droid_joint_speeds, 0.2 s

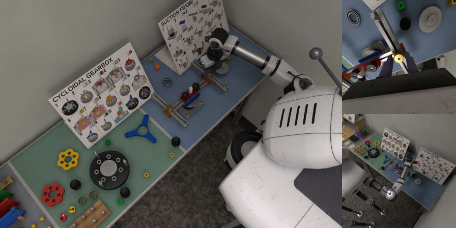R joints 91 92 -82 108 -85 97 -149, 619 -291 154, 1 0 -100, -24 -97 0, 33. Torso joints 681. Base. Camera 217 385 1227, 31 -33 -89, -71 -71 1

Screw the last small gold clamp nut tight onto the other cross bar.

[0.00, 0.00, 0.00, 0.00, 0.00, 0.00, -0.02, 1.00, 0.000, 0.000, 0.000, 0.00]
